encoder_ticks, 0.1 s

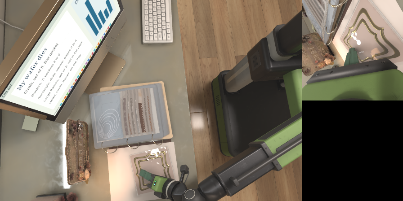R joints 64 142 -36 -64 -31, 266 -754 19, -29 -62 -73, 31 66 -68, 0. Torso joints 456. Camera 152 -705 973, -18 1 -98, 8 100 -1
2777,142,1640,1316,1696,0,456

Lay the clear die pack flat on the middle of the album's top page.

2762,112,1639,1301,1708,0,455
